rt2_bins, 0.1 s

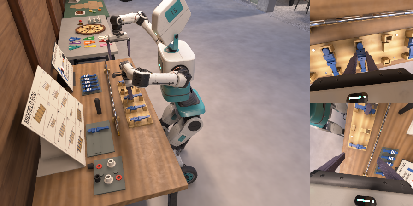R 414 -187 259, 0 0 -100, 98 21 0, 128. L 366 54 59, -6 -15 -99, 12 -98 14, 31. Base. Camera 382 1447 994, -11 -80 -59, -99 15 -2

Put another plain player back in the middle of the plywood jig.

0 128 128 128 128 128 128 0 128 128 127 128 128 128 255 128 128 128
